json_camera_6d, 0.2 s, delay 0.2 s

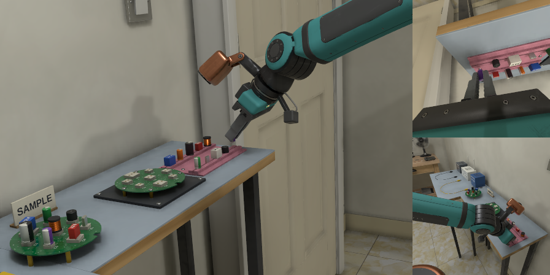R 61 -9 1203, -49 69 52, -51 25 -82, 11. Camera 342, -7 -96 -25
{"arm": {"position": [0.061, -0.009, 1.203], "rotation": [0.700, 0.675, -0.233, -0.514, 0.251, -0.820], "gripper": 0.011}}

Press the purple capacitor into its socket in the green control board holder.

{"arm": {"position": [0.015, -0.034, 1.135], "rotation": [0.700, 0.675, -0.231, -0.514, 0.252, -0.820], "gripper": 0.000}}
